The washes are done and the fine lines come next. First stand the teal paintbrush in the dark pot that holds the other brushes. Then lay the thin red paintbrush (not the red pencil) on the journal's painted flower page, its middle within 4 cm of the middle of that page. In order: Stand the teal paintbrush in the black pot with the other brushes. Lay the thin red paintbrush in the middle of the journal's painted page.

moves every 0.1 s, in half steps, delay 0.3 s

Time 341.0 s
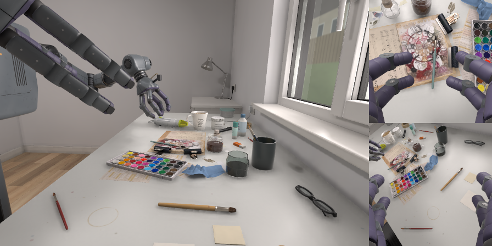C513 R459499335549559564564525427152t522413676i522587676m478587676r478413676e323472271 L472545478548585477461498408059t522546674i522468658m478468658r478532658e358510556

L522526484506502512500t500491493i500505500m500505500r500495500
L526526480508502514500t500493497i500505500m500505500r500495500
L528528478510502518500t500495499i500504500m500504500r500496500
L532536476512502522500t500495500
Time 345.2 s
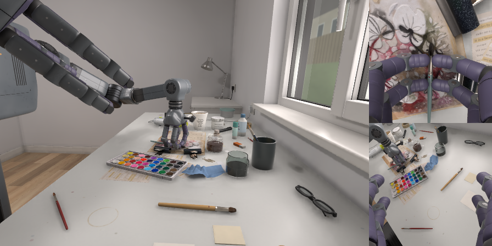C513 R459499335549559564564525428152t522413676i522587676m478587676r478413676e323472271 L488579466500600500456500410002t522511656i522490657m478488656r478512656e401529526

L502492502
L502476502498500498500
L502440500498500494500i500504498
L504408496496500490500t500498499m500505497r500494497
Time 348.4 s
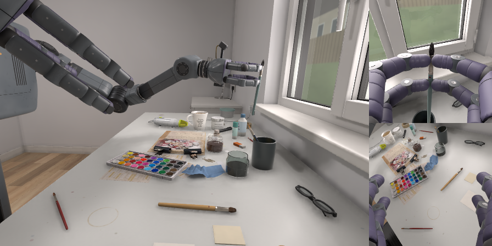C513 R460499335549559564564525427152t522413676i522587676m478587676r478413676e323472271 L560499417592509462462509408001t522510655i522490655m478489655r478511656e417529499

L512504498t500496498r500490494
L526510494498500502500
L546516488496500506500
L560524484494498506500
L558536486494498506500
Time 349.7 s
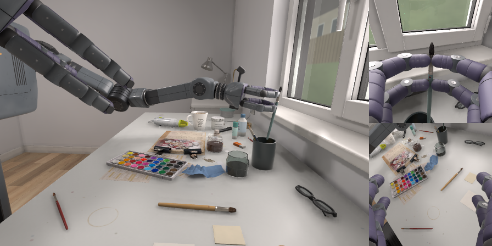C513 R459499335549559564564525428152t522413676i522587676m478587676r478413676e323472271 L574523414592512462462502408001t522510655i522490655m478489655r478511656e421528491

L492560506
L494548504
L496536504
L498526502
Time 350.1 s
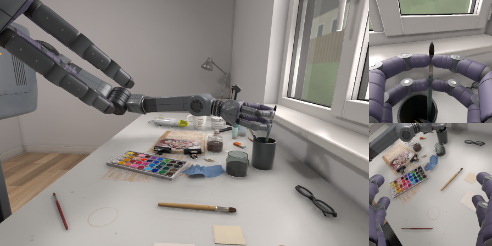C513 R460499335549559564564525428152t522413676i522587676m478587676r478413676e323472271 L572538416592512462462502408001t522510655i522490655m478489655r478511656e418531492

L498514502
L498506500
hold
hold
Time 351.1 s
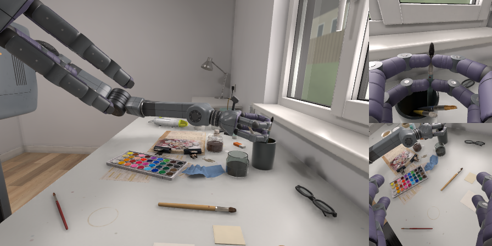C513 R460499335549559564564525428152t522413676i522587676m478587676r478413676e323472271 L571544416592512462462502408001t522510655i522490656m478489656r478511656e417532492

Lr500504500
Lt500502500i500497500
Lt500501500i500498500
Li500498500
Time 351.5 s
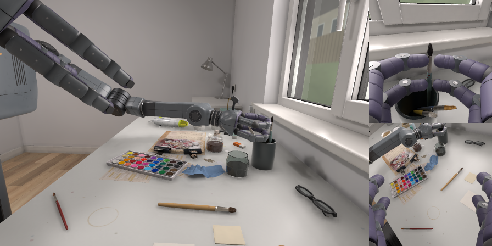C513 R460499335549559564564525428152t522413676i522587676m478587676r478413676e323472271 L571544416592512462462502408009t522515655i522486656m478485656r478515656e417532492

hold
hold
hold
L492490504
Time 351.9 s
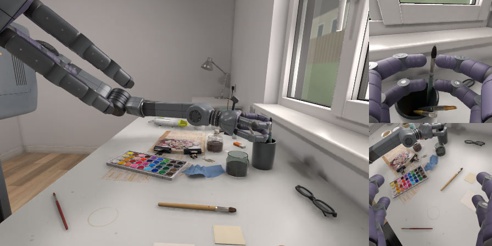C513 R459499335549559564564525428152t522413676i522587676m478587676r478413676e323472271 L571544416592512462462502408013t522516655i522484656m478484656r478516656e417532492

L482476508
L476444510
L470416512t500501501
L454412508504502506500
L434432500510508514500e484508534
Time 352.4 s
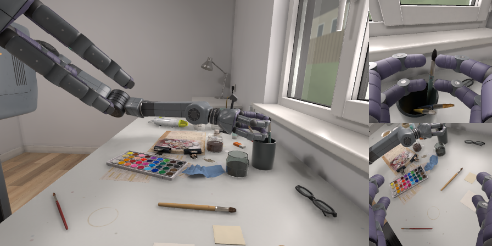C513 R460499335549559564564525428152t522413676i522587676m478587676r478413676e323472271 L568538417592512462462502408013t522516655i522484656m478484656r478516656e415536494

L414466488514512522500e482502542
L402502482516514528500e482496546
L398520479518516530500e484492542
L396526477518518532500e490490536
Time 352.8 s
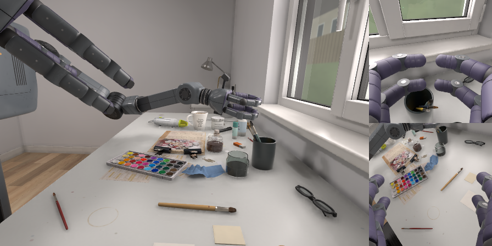C513 R459499335549559564564525428152t522413676i522587676m478587676r478413676e323472271 L557524418589520460458504409014t522516656i522484656m478484656r478516656e410538501

L396524477518518532500e494488530
L396522475516516530500e498488522
L398522471516516528500e500492514
L400524467516514526500e500494508
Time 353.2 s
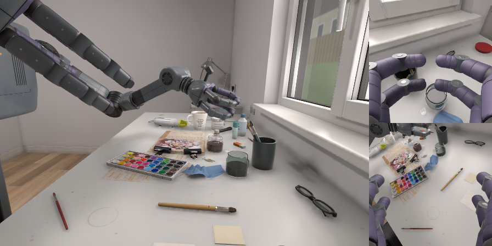C513 R459499335549559564564525428152t522413676i522587676m478587676r478413676e323472271 L534529413577544455447505415014t522516656i522484656m478484656r478516656e407536509

L400522463514514522500e500496502
L400522459512512520500
L400524459510510518500
L400524455510510516500
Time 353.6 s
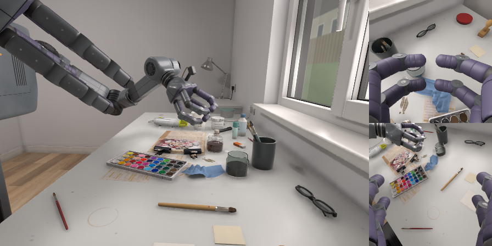C513 R460499335549559564564525428152t522413676i522587676m478587676r478413676e323472271 L511534407563562454438504421014t522516656i522484656m478484656r478516656e406535512

L402524452508508514500e502510484
L404522450508508512500e502514478
L404522448506506510500e504514476
L404520448506506510500e504512474
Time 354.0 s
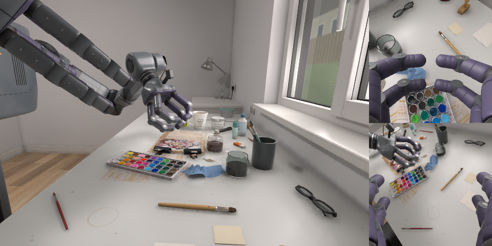C513 R459499335549559564564525428152t522413676i522587676m478587676r478413676e323472271 L486540396551573455432502427014t522516656i522484656m478484656r478516656e406536511

L404520448506506508500e504514468
L406520446504504506500e504516464
L406520444504504506500e504518460
L408520446504504506500e504516456
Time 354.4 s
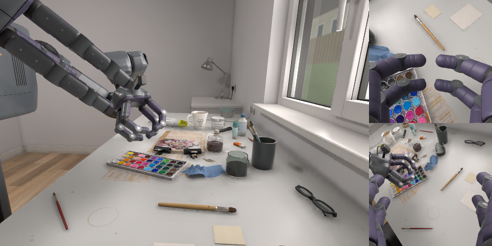C513 R460499335549559564564525428152t522413676i522587676m478587676r478413676e323472271 L468544386545578456429501430014t522516656i522484656m478484656r478516656e407540505

L408520446504504506500e502516452
L406520446504506504500e502516448
L408524446504506504500e504512448
L414532446504504504500e518494456
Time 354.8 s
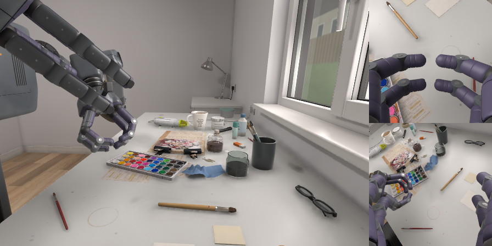C513 R460499335549559564564525427152t522413676i522587676m478587676r478413676e323472271 L447549374541581457427500431014t522516656i522484656m478484656r478516656e407543496

L436550448504502504500e512494466
L458568456502502504500e494510474
L482574466e484520488
L500570478500502502500e484516498
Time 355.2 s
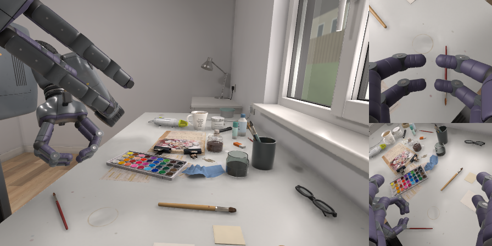C513 R459499335549559564564525427152t522413676i522587676m478587676r478413676e323472271 L428555362538583459425501434014t522516656i522484656m478484656r478516656e410544486

L508552488e488510504
L506532494e492506504
L504514498
L502504500
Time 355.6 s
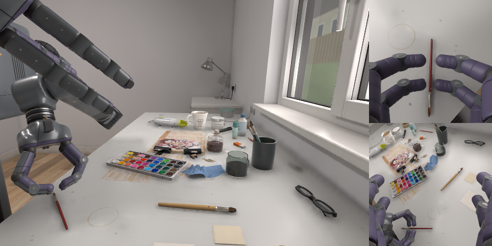C513 R460499335549559564564525428152t522413676i522587676m478587676r478413676e323472271 L425570355536584460425500434014t522516656i522484656m478484656r478516656e407547484

hold
hold
L500500500
L498504502500502500500
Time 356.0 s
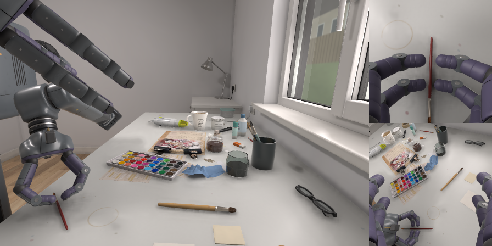C513 R459499335549559564564525428152t522413676i522587676m478587676r478413676e323472271 L425573355535584459424500434014t522516656i522484656m478484656r478516656e406548484

L496508504
L496510504498502500500
L498510502
L498510502
L500510500
L500510500
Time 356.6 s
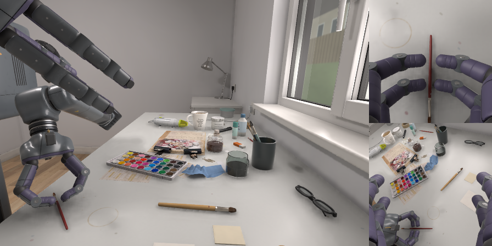C513 R459499335549559564564525428152t522413676i522587676m478587676r478413676e323472271 L425575355535584458424500436014t522516656i522484656m478484656r478516656e405548486

L500510500
L500512502
L500514502
L500500500m500499501
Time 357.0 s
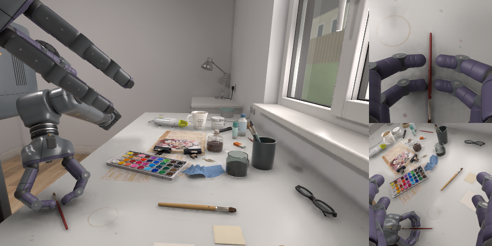C513 R459499335549559564564525428152t522413676i522587676m478587676r478413676e323472271 L425577355535584458424499436014t522516656i522484656m478484655r478516656e405548487

hold
hold
hold
L500500502
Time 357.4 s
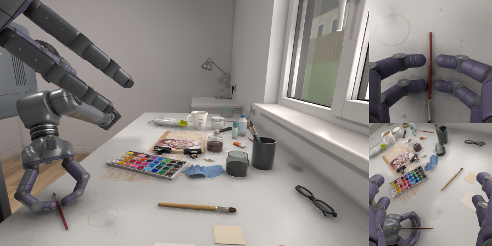C513 R459499335549559564564525428152t522413676i522587676m478587676r478413676e323472271 L425577355535584458423500436014t522516656i522484656m478484656r478516655e405548486

hold
Lt500495499i500505500m500504500r500495500
hold
Lt500495500i500505500m500505500
Lt500497500i500505500m500505500r500495500
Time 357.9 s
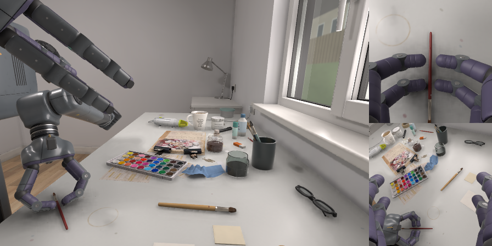C513 R459499335549559564564525428152t522413676i522587676m478587676r478413676e323472271 L425577355535584458424499436012t522515656i522485656m478484656r478516656e405548487

Lt500497500i500505500m500504500r500495500
Lt500497500i500505500m500504500
Lt500496500m500500501r500501500
Lt500500499i500501499m500502499r500498499
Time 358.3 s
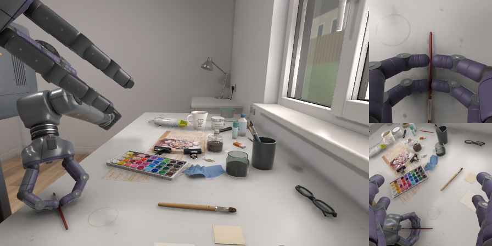C513 R459499335549559564564525428152t522413676i522587676m478587676r478413676e323472271 L425577355535584458424499436000t522510656i522492656m478490656r478510656e405548487

Lt500500499i500503498m500503498r500497498
hold
hold
L498490500t500499499
L498474500
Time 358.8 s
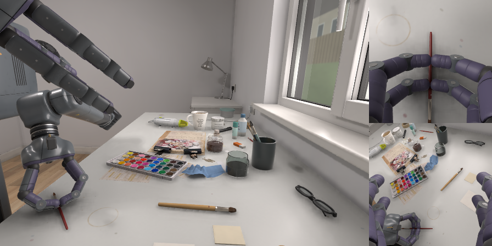C513 R459499335549559564564525428152t522413676i522587676m478587676r478413676e323472271 L425577355535584458424500436000t522509656i522493656m478490656r478510656e405548487

L502440502
L508416510500498498500e522482486
L522422536500492498500e516482508
L538446564500488500500e506484540
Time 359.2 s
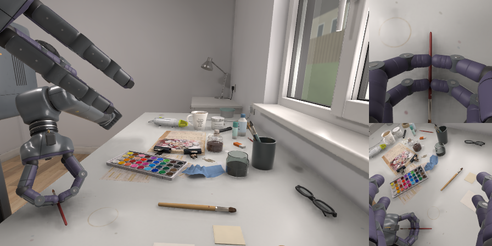C513 R459499335549559564564525428152t522413676i522587676m478587676r478413676e323472271 L425571356535584458424499436000t522509655i522493656m478490656r478510656e407546485

L550468582500486500500e496486560
L552482588500484500500
L552486588502482500500
L554486588502482500500
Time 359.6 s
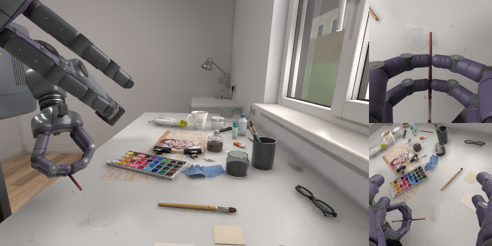C513 R459499335549559564564525428152t522413676i522587676m478587676r478413676e323472271 L432558368539583461429500430000t522509655i522493656m478490656r478510656e409543493

L554488588500482500500e478484566
L552490588500482500500e474486564
L552490588500482500500e476480562
L554492586502484500500e476476562
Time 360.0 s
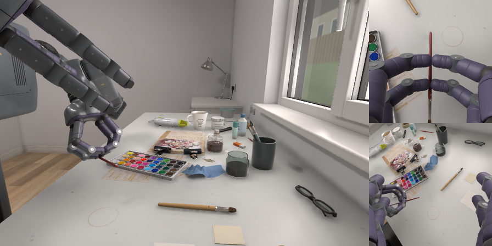C513 R459499335549559564564525428152t522413676i522587676m478587676r478413676e323472271 L444555388543584466439500421000t522509655i522493656m478490656r478510656e405539509

L554494586502484500500e472476558
L554496588500482500500e470476556
L552498590500482500500e470474554
L552498588502482500500e470474550
